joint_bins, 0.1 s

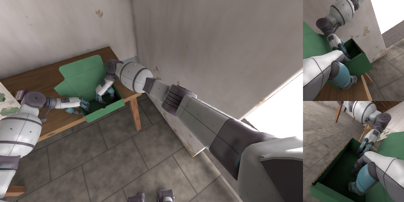R joints 62 -2 -61 50 80 -74 -77, 672 219 24, -1 2 -100, -39 92 2, 32, tips 22 33 153, 30 85 155, 5 85 155. L joints 20 40 -7 88 82 -74 -67, 592 372 26, 5 -13 -99, -40 91 -14, 3, tips 22 -53 151, 30 -76 154, 6 -77 151. Torso joints 554. Base. Camera 117 -10 743, 57 -8 -82, -14 -99 0

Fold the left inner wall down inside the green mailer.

128 128 128 128 128 128 128 92 128 127 127 128 128 128 128 128 128 130 129 123 131 121 127 134 0 128 128 128 128 128 128 128 128 128 128 128 128 128
